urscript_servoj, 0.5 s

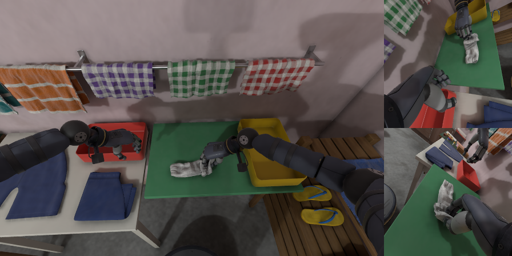R joints 46 36 -75 85 86 -45 -50, 484 -79 856, 1 4 -100, 13 99 4, 3, tips 16 41 122, 20 60 125, 4 59 124, -13 55 122, -28 57 109. L joints 47 63 -69 105 79 -41 -18, 488 239 943, 0 0 -100, -61 79 0, 38, tips 15 -21 124, 21 -74 125, 4 -73 125, -13 -74 121, -28 -75 109. Torso joints 822. Base. Head 0 50. Camera 127 -1 1529, 64 0 -77, 0 -100 0
servoj([0.8076, 0.6323, -1.3005, 1.4868, 1.5038, -0.7936, -0.8652]) # right
rq_move(247) # right
set_thumb([0.016, 0.041, 0.122]) # right
set_index([0.020, 0.060, 0.125]) # right
set_middle([0.004, 0.059, 0.124]) # right
set_ring([-0.013, 0.055, 0.122]) # right
set_little([-0.028, 0.057, 0.109]) # right
servoj([0.8149, 1.1057, -1.2026, 1.8243, 1.3721, -0.7199, -0.3195]) # left
rq_move(155) # left
set_thumb([0.015, -0.021, 0.124]) # left
set_index([0.021, -0.074, 0.125]) # left
set_middle([0.004, -0.073, 0.125]) # left
set_ring([-0.013, -0.074, 0.121]) # left
set_little([-0.028, -0.075, 0.109]) # left
set_torso([0.822])
set_base([0.000, 0.000, 0.0000])
set_head([-0.0004, 0.8743])

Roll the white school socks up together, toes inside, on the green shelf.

servoj([0.9545, 0.5096, -1.4173, 1.4893, 1.2995, -1.0147, -0.6193]) # right
rq_move(255) # right
set_thumb([0.017, 0.053, 0.117]) # right
set_index([0.020, 0.051, 0.122]) # right
set_middle([0.004, 0.054, 0.123]) # right
set_little([-0.028, 0.056, 0.109]) # right
set_thumb([0.015, -0.020, 0.124]) # left
set_ring([-0.013, -0.073, 0.121]) # left
set_base([0.000, 0.000, 0.0001])
set_head([0.0018, 0.8741])
